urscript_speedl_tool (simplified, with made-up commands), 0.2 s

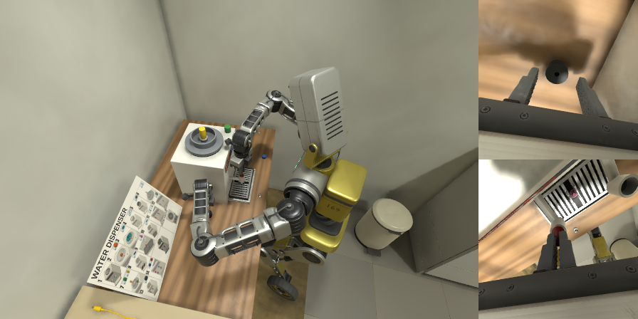R 0 856 662, 0 100 0, 54 0 84, 6. L -170 1020 546, 0 100 0, 19 0 98, 60. Base. Camera 1066, -1 76 65, 100 1 0

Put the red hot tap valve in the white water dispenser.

right: speedl(in_tool([0.001, 0.001, 0.029, 0.00, 0.00, 0.00]), a=5)
right: rq_move(254)
left: speedl(in_tool([0.000, 0.000, 0.000, 0.00, 0.00, 0.00]), a=5)
left: rq_move(116)
set_base([0.000, 0.000, 0.00])
